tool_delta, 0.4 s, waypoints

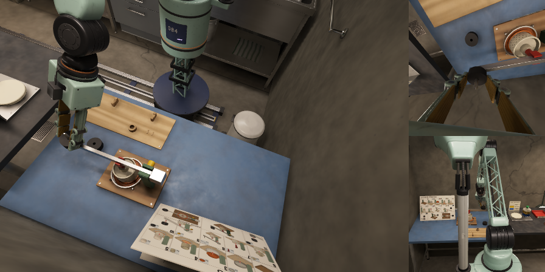R -360 628 299, -36 86 -37, 72 0 -69, 56. Camera 830, 12 88 46, 99 -13 0

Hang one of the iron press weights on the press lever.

R501500501500500500490
